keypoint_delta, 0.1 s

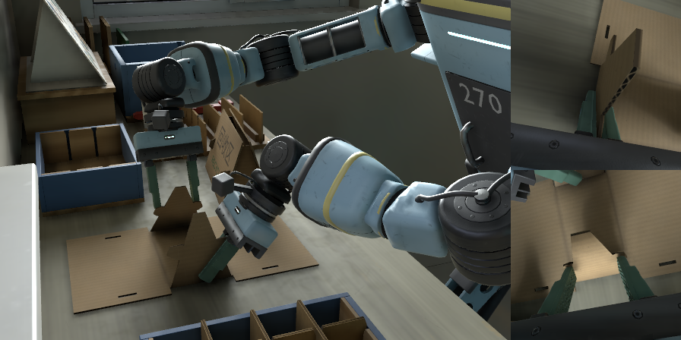R -137 442 897, 14 91 -39, -94 1 -33, 56. L -73 490 744, -61 77 -20, -33 -2 94, 3. Camera 1268, 0 40 92, 100 0 0

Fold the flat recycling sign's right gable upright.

R505515485504494488504494488 L500504500502500497499500505
